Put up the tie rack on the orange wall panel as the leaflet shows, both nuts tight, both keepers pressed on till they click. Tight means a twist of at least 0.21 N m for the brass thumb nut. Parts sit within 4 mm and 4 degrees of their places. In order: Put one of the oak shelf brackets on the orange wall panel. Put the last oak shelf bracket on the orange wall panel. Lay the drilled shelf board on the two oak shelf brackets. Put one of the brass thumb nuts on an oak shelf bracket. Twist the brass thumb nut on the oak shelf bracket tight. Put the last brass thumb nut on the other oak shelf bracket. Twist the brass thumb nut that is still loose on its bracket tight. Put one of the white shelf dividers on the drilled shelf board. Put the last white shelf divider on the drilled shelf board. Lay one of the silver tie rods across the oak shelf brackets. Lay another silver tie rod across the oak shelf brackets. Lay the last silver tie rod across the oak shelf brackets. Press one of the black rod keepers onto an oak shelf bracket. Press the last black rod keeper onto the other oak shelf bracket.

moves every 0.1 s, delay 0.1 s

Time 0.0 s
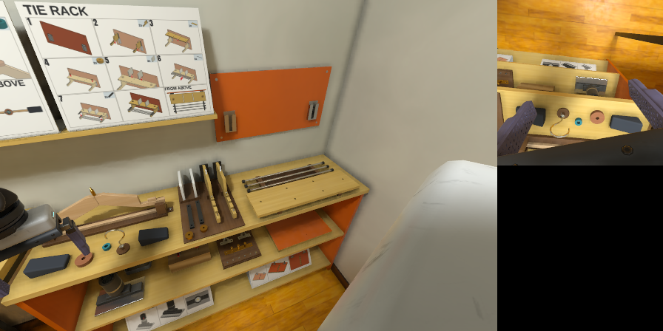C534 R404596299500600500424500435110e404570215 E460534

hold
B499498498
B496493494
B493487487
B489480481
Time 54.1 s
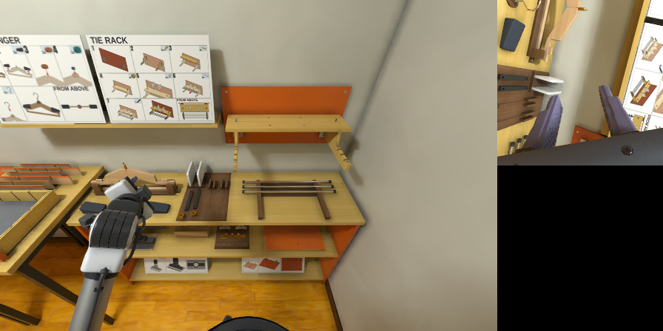C539 R419608353466545583449417524045e430633231 E500539

R491544493485482482500
R491544493485482482500
R492544493484482482500
R492543492484482482500
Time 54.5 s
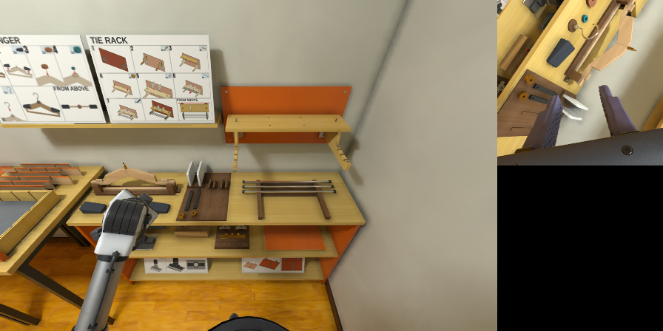C539 R415626350463570561424439524045e429633239 E500539

R492542492485483483500e498498518
R493542492485483483500e499499518
R493542492485482482500e500500519
R494542492485482482500e502502520
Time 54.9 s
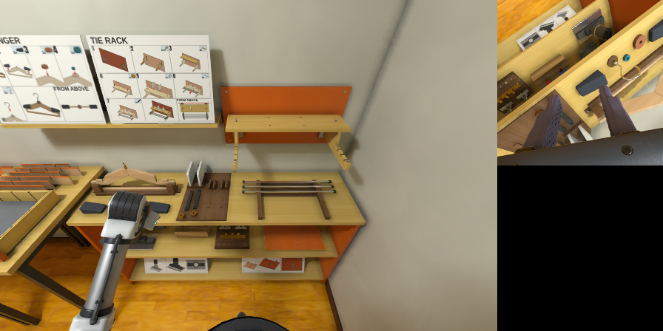C539 R413643347471588536408464514045e429634247 E500539

R494541492485482482500e497495517
R495540492485483482500e491487513
R495537493486484483500e488481511
R497530494489486486500e489482509
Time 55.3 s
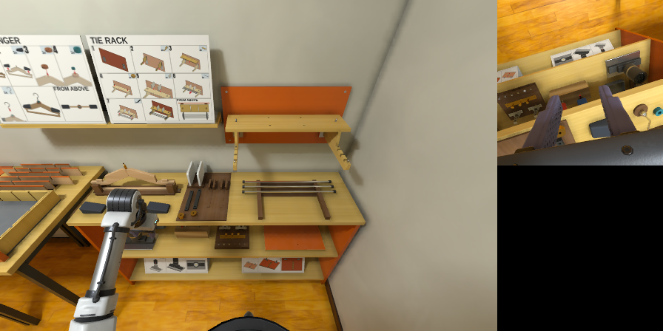C539 R410660343489599511401489495045e427629253 E500539

R498522496492490490500e491485507
R499512498495494495500e495492504
R499504499498498498500e498496502
hold
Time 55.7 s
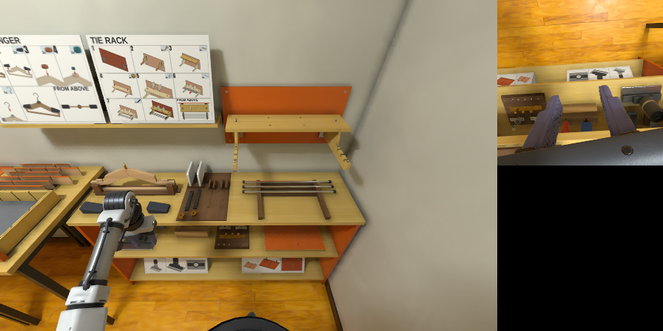C539 R410668342500600499402500483045e424625255 E500539

hold
hold
B503498500
B511492500
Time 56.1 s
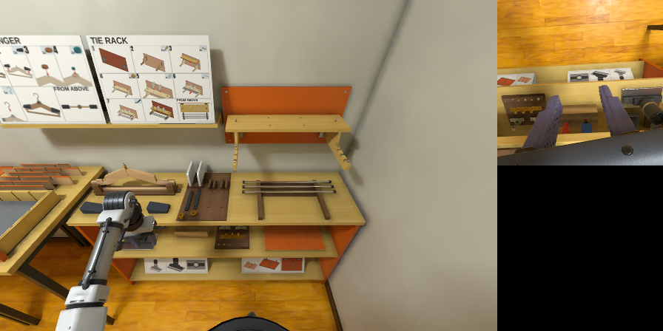C539 R410668342500600500401500483045e424626255 E500539

B522484501
B534476501
B544469501
B551464501
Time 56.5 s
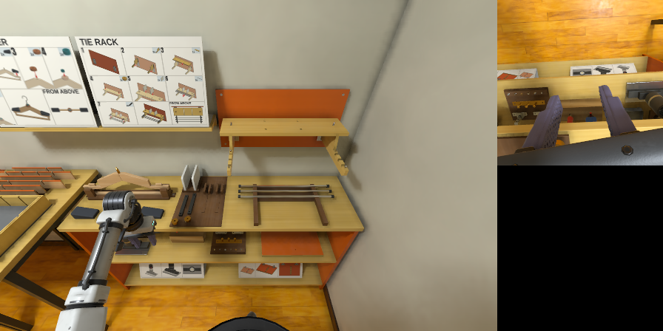C539 R410668342500600500401500483045e424626255 E500539

B554462502
B553462502
B550465501
B544469501
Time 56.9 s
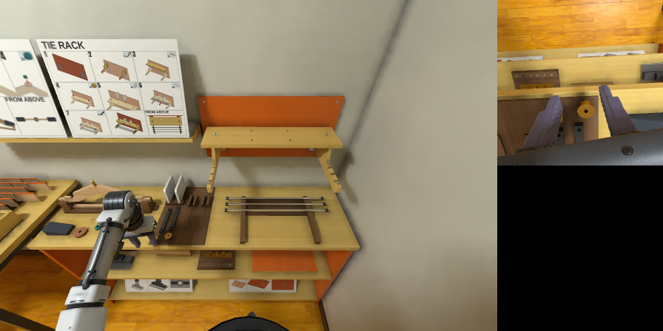C539 R410668342500600500401500483045e424625254 E500539

B535476501
B524483501
B511492500
R499499499
